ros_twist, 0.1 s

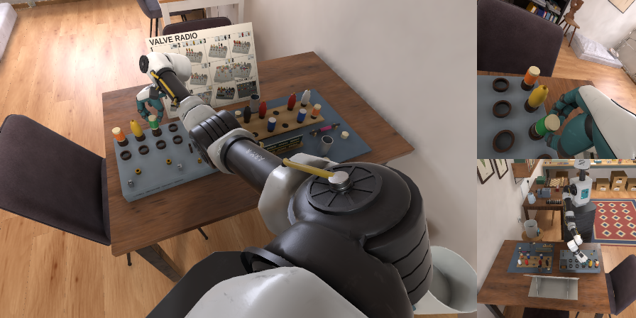R 661 -322 119, -3 11 -99, 90 43 2, 19, tips 15 27 124, 24 65 125, 6 57 123, -10 43 56, -22 42 50. Base. Head -49 53. Camera 54 -60 698, 38 -46 -81, -75 -66 2

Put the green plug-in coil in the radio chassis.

twist: {linear: {x: 0.000, y: 0.000, z: 0.000}, angular: {x: 0.00, y: 0.00, z: 0.00}}
gripper: {position: 0.004}
thumb: {thumb_x: 0.000, thumb_y: 0.000, thumb_z: 0.000}
index: {index_x: 0.000, index_y: 0.000, index_z: 0.000}
middle: {middle_x: 0.000, middle_y: 0.000, middle_z: 0.000}
ring: {ring_x: 0.000, ring_y: 0.000, ring_z: 0.000}
little: {little_x: 0.000, little_y: 0.000, little_z: 0.000}
cmd_vel: {linear: {x: 0.000, y: 0.000}, angular: {z: 0.00}}
head: {pan: 0.00, tilt: 0.00}
